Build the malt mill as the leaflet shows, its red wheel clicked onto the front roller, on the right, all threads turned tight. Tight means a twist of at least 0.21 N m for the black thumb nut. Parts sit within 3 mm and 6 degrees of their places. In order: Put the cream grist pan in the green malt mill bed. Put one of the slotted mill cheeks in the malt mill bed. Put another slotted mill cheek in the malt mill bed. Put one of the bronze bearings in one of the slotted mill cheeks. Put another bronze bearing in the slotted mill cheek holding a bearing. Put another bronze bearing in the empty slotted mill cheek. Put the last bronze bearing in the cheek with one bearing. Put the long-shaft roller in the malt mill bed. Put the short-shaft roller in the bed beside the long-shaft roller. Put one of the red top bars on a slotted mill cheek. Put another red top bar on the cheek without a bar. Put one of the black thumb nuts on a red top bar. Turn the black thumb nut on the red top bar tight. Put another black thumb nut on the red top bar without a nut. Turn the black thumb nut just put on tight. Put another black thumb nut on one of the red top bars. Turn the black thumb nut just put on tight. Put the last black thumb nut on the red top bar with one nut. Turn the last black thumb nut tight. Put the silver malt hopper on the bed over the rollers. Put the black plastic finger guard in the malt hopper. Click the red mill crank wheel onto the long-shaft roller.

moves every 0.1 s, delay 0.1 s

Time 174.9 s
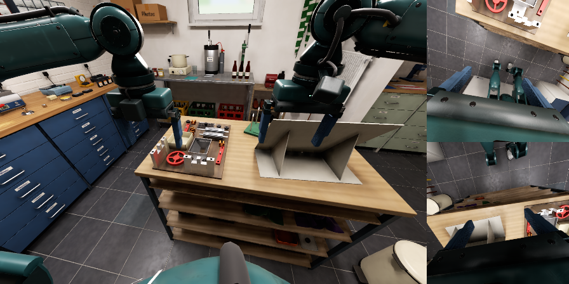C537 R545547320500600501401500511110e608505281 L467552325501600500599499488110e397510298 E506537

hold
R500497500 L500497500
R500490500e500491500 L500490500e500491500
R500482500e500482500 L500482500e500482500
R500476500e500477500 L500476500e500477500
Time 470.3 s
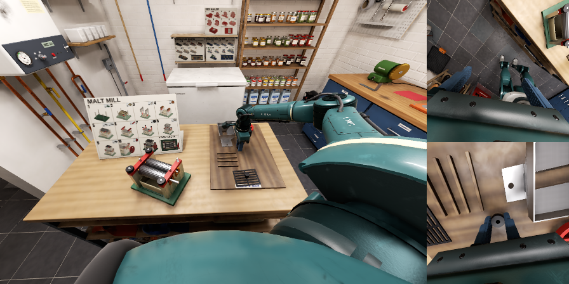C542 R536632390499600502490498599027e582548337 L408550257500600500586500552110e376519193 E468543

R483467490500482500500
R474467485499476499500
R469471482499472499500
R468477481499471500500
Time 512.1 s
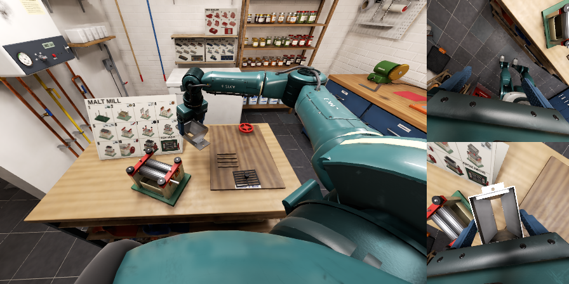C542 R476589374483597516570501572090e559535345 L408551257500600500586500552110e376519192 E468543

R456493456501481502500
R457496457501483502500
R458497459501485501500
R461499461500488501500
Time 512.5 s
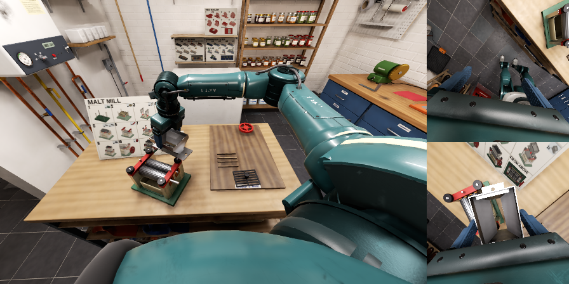C542 R457588355477597512548501588090e547535346 L408551257500600500586500552110e376519193 E468543

R468501468500491501500
R476504476501494501500
R486507486501496501500
R494508493500498501500
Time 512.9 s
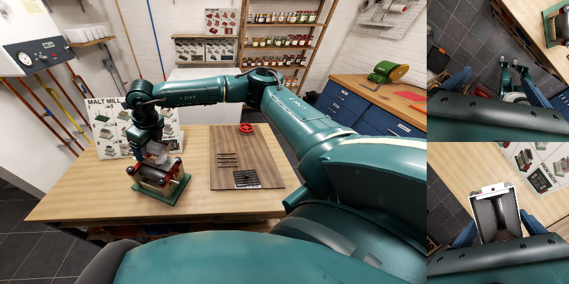C542 R445589343475596510537500593090e534535345 L408551257500600500586500552110e376519193 E468543

R499505498
hold
hold
R500499500
hold
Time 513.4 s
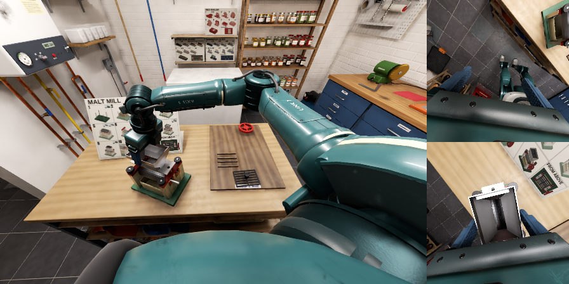C542 R444591342474596510536500593090e532537345 L408551257500600500586500552110e376519193 E468543

R502500499
R504501499501500499500
R503503499
R501504500
R500504500
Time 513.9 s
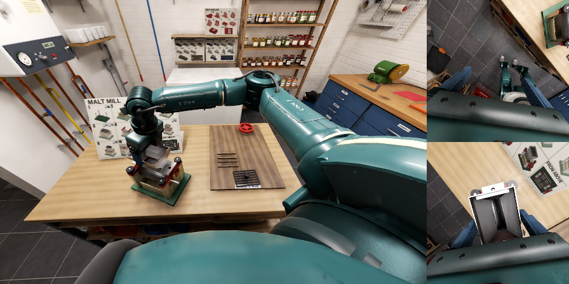C542 R445592341475596510536499593090e533537345 L408551257500600500586500552110e376519193 E468543

R500504500
R500504500
R500504500
R500503500
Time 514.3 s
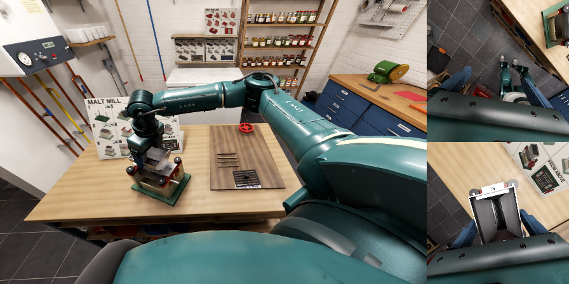C542 R445594341475596510536499593090e533538345 L408551257500600500586500552110e376519193 E468543

R500503500
R500503500
R500503500
R500502500
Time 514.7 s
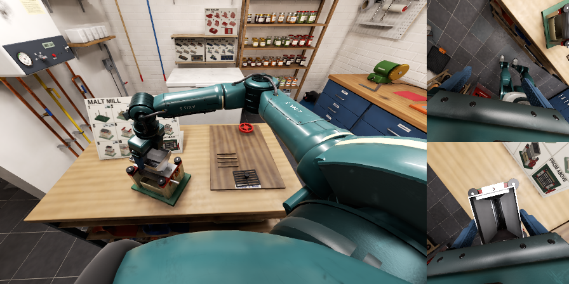C542 R445596341475596510536499593090e532539345 L408551257500600500586500552110e376519193 E468543

hold
hold
R501501500500500500511
hold
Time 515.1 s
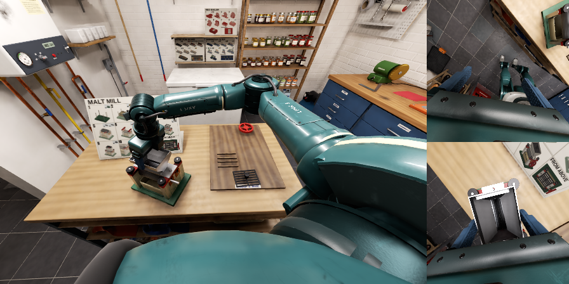C542 R445596341475596510536499593091e532539345 L408551257500600500586500552110e376519193 E468543

R500501500
hold
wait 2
R500493500
R501485500
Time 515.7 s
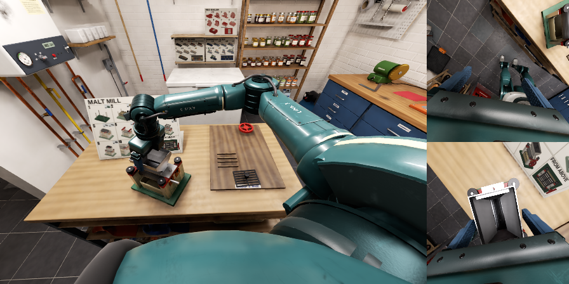C542 R445597342475596510536499593101e533539345 L408551257500600500586500552110e376519193 E468543

R504477500e504485501 Le500499500
R511473500499500499460
R528479501499500498460
R546489502499501497460
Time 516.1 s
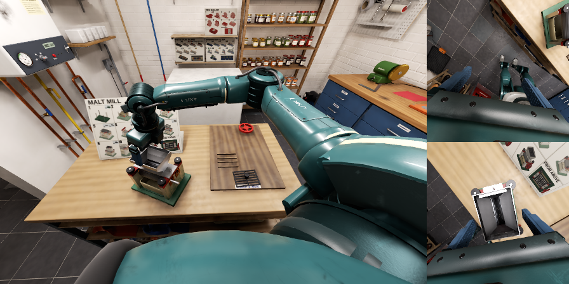C542 R447588341476596510536499593100e535535345 L408552257500600500586500552110e376519193 E468543

R557501503498501496460
R560511503497501495460
R561519503497501495464
R561523503498501495500
